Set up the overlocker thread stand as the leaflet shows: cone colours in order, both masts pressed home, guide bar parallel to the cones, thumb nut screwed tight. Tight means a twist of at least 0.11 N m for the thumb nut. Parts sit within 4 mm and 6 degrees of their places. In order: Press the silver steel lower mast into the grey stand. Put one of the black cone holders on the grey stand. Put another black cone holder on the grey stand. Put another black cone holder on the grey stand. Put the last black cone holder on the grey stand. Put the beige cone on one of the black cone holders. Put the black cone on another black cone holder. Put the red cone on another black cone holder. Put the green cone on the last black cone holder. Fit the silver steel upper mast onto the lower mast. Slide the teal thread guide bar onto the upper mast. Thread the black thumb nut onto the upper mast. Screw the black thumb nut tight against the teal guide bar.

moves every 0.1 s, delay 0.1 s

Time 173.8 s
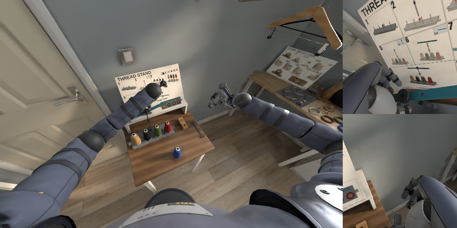C551 R558624373448582523540500592019t517523606i517571607m507543574r490540565l479540559e625579277 L461629363500600500584500446026t515482625i515425626m506456574r490460566l478461560e426598293

hold
L505498497t500496499i500504499e500497502
L511497495t501490498i501510498m500500498r500500498l501500499
L516498500t500496499i500504499m501500500r500499500l501500500
L519499504t500492499i500508499m500500498r500500498l500500498
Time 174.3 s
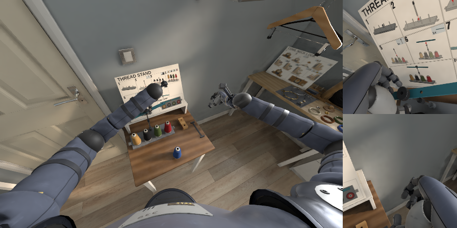C551 R558624373448582523540500592019t517523606i517571607m507543574r490540565l479540559e625579277 L463629362500600500584500446021t515478624i516428625m506456574r490460566l479461560e426597294

L521500499t500504501i500501500m500500501r500500501l500500501
L519500490e507500502
L510500482l500500501e488488505
L497500478i499505500e473480506
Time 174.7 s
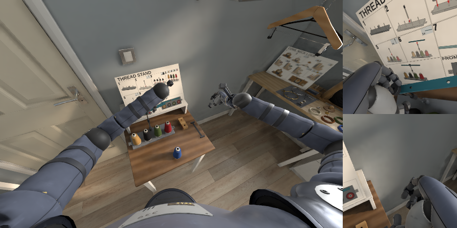C551 R558624373448582523540500592019t517523606i517571607m507543574r490540565l479540559e625579276 L470629361500600500584500446022t515477624i516424626m506457574r490460566l479461560e431597295

L483500482t499501500e472486501
L477501491e477496496
L480500505e486497497
L487500515i499494500e495495501
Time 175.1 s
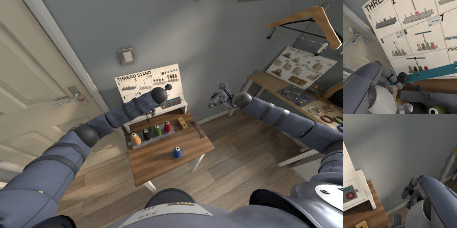C551 R558624373447582523540500592019t517523606i517571607m507543574r490540565l479540559e625579277 L466628355500600501584500446020t515479624i515433625m506456574r490460566l479461560e421592297

L498501521i499493501e506493505
L507501522i499489501
L515500518i499485502
L521501514i499484502
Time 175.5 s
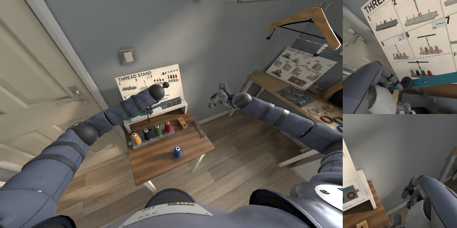C550 R558624374448582524540499592019t517523606i517571607m507543574r490540565l479540559e625579279 L464629361499600499585500447018t515479624i515436624m506456574r490460566l479461560e423590300

R502505506 L521501507i499485502e508495505
R504505506 L517501499i500488501e497494503
L505501495i501494500e488498498
L494501495i502500500e482501494
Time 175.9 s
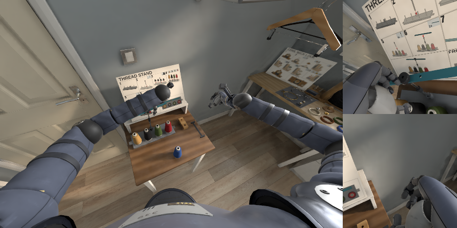C550 R559623373448582524540499592019t517523606i517571607m507543574r490540565l479540559e626579278 L470628358499600499586501449027t515479624i513419626m506456574r490460566l479461560e427589301

L486501501i503504500e481499494
R498500501 L482501507i503504500
R498500501 L487501516i503502501
R498501502 L492501522i502497501
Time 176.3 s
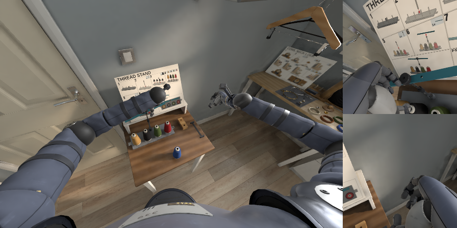C551 R558624373447582523540500592019t517523606i517571607m507543574r490540565l479540559e625579277 L464629356500600500585500447023t515480624i515428625m506457574r490460566l479461560e419589298

R499501503 L493502521i501492502
R499502504 L492504518i501487502
R500503504 L494504515i501483503
L498505513i501479503
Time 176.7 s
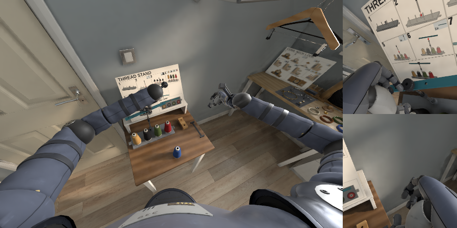C550 R558623374448582524540499592019t517523606i517571607m507543574r490540565l479540559e625579279 L462629361499600499585500447017t515479624i516439623m506456574r490460566l479461560e420588300

R501503504 Li500491501
Li499503499
Li499507499
hold
